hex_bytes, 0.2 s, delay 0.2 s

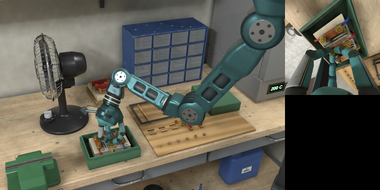R -103 759 905, 1 100 0, 65 -1 76, 11, tips 0 -13 153, 12 7 153, -13 8 152. Base. Camera 833, 1 53 85, 100 -2 0

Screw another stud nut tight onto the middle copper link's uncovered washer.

7F77F680281D814935E838007C681084A8258177B382C819800800800
